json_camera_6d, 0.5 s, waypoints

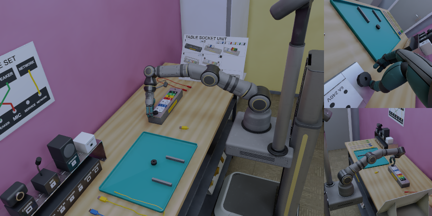R -53 28 1463, 10 82 56, -26 56 -79, 28, tips 8 22 103, 20 62 105, 5 62 105. Base. Camera 900, -10 -83 -56
{"arm": {"position": [-0.053, 0.028, 1.463], "rotation": [0.962, 0.064, -0.267, -0.256, 0.562, -0.787], "gripper": 0.028, "thumb": [0.008, 0.022, 0.103], "index": [0.020, 0.062, 0.105], "middle": [0.005, 0.062, 0.105]}, "base": [0.000, 0.000, 0.000]}

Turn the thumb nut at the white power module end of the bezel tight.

{"arm": {"position": [-0.028, 0.029, 1.457], "rotation": [0.961, 0.065, -0.268, -0.257, 0.562, -0.786], "gripper": 0.036, "thumb": [0.016, 0.014, 0.105], "index": [0.020, 0.062, 0.105], "middle": [0.005, 0.062, 0.105]}, "base": [0.000, 0.000, 0.000]}
